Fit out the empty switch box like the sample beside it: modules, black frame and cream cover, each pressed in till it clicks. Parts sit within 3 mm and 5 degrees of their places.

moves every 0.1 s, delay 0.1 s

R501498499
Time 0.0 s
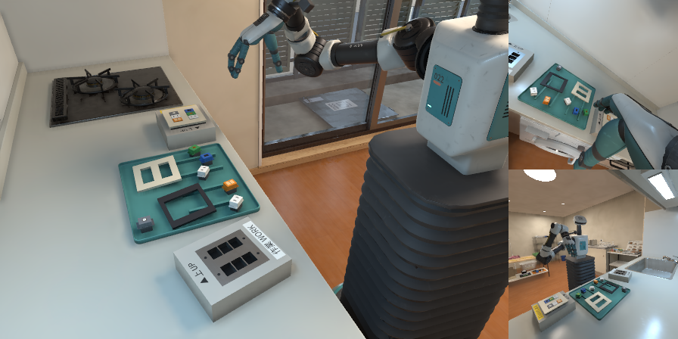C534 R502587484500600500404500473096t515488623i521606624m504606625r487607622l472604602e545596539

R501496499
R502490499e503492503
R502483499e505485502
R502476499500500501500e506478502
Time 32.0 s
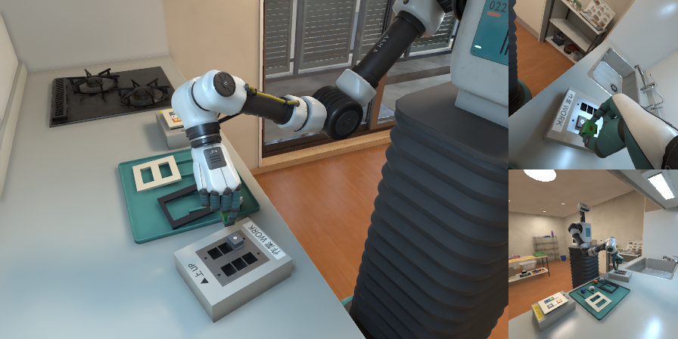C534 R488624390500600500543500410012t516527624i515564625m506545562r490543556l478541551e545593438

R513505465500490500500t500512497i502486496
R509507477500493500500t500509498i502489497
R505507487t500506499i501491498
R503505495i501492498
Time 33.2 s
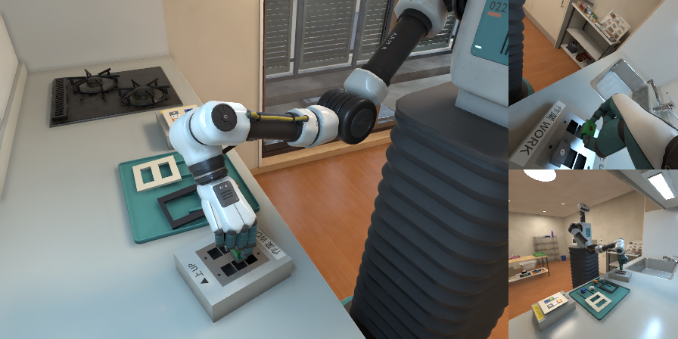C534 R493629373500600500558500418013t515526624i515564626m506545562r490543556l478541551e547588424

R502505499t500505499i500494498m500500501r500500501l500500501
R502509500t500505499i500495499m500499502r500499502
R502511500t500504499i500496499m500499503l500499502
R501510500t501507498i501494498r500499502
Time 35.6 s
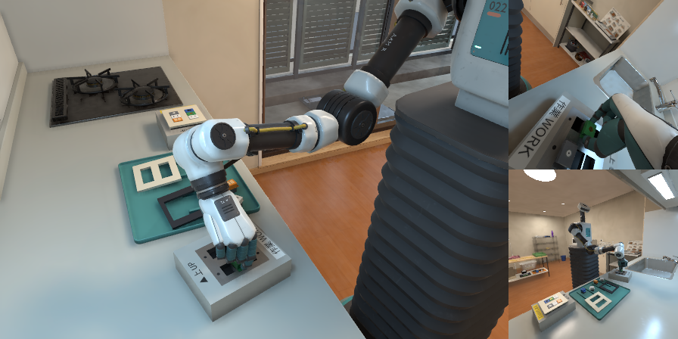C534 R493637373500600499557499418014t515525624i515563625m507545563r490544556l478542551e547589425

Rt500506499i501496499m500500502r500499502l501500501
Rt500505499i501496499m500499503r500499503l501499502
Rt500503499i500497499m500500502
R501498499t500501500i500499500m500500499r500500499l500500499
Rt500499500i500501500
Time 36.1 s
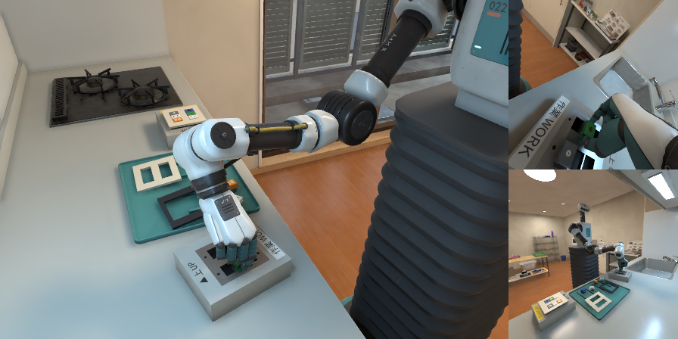C534 R493637373500600498557499418015t515524625i515564626m507544565r490542559l478541553e547589425

Rt500497500i500503500
Rt500496500i500505500
Rt500494500i500508500m500498503r500500503l500499503
Rt500499500m500500506r500499504
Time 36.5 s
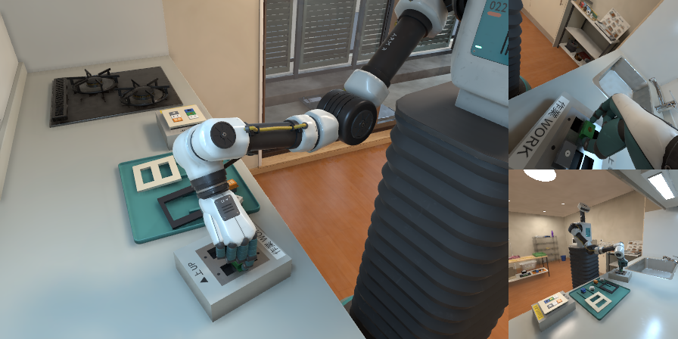C534 R493636373500600498557499418019t515521625i515567626m507544563r490542557l478541551e547589425

Rm500500506r500499503l500500505
R502499500m500500506r500497504l501500503
R502498500m500500505r500498504l501500503
R502491500t500501500
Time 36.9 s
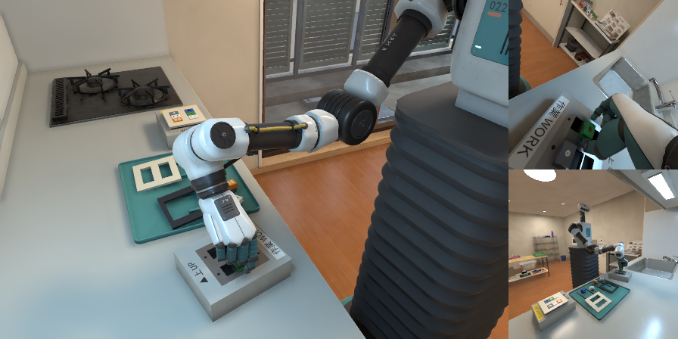C534 R493636373500600498557499418023t515520625i515573626m507544570r490541561l478541556e547589425

R501484502500502500500t500498500i500502500r500500502l500500502
R498482511500507501500t500498500r500500502
R495485523500512502500
R493489535499516502500m500500501r500501501l500499501
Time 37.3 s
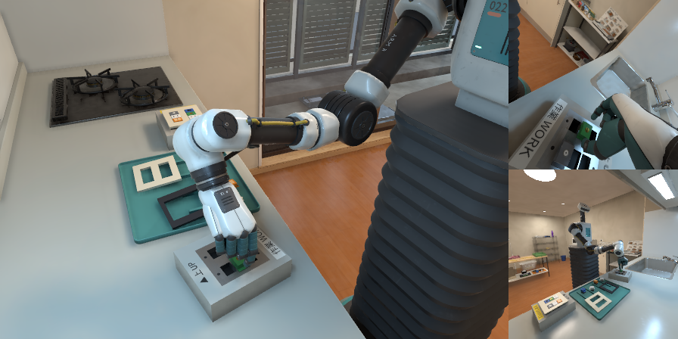C534 R492632375499600498554499416025t515519625i515574626m507544573r490539565l478540558e548590426

R491492540499518502500
R490495542499519502500
R490496542499519502500
R490497543500519502500l501500500
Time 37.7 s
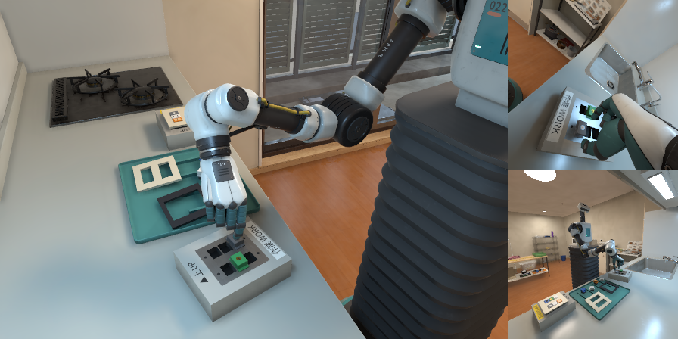C534 R488629390496600498532499405026t515518625i515575626m507544574r490540566l478539559e551599441

R491498542500519502500
R491498542500519502500
R490498542500519502500
R490498542500519502500
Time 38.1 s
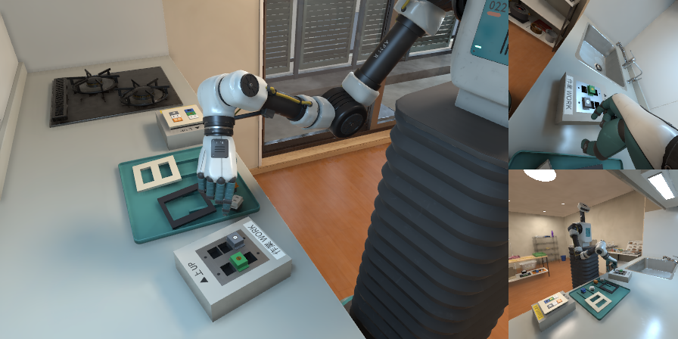C534 R484628408493600499505499400026t515518625i515575626m507544574r490540566l479539559e553603461

R490499542500519502500
R490499542501519502500
R490499543501519503500
R490499542501519503500
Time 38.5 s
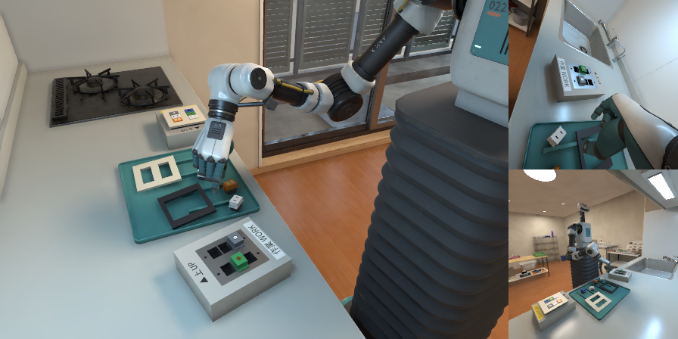C534 R479628426490600501478499403026t515518625i515575626m507544574r490540566l479539559e556602481

R490499542501519502500
R490498542501520502500
R489499542502520502500
R489499541502519502500
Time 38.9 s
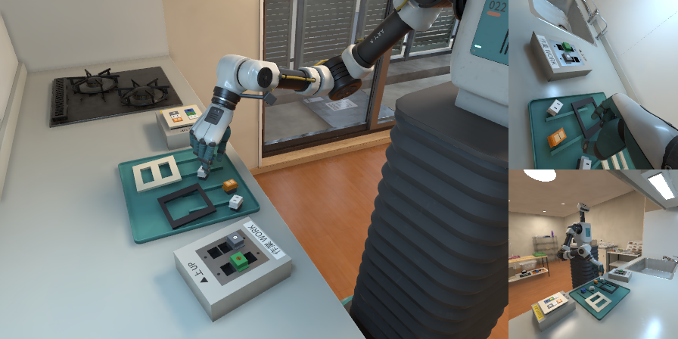C534 R475628444488599506452499412026t515518625i515575626m507544574r490540566l479539559e559595500

R489500541502519502500
R490501541502519502500
R490502540502519502500
R491504536502517501500
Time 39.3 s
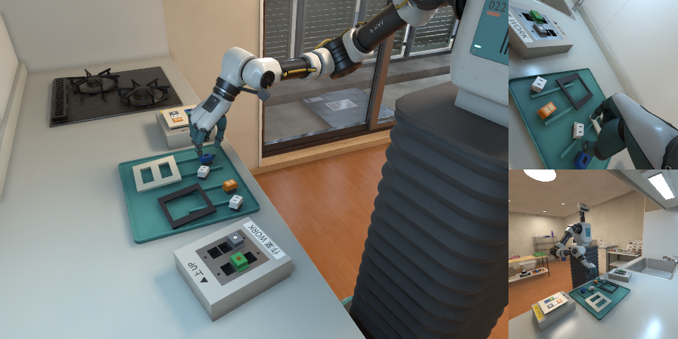C534 R470629461488599511430500429026t515518625i515575626m507544574r490540566l479539559e561586513

R492507530501514501500
R495509520501510501500
R497510512501506501500
R499508504501503500500
